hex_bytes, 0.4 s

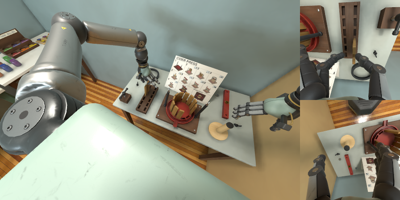R 465 425 162, -1 100 0, -85 0 52, 126, tips 0 -75 145, 23 74 147, 0 74 147, -23 74 147. L -32 579 528, 8 100 -5, -87 10 48, 26, tips 0 23 145, 23 -103 129, 0 -22 147, -23 -99 132. Base. Camera 794, 0 85 53, 100 0 0

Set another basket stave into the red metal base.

8008057FF8008008000008008008008008008008008008008008008007B989492C7E87EE71FCA4800800800800800800800800800800800800800800800
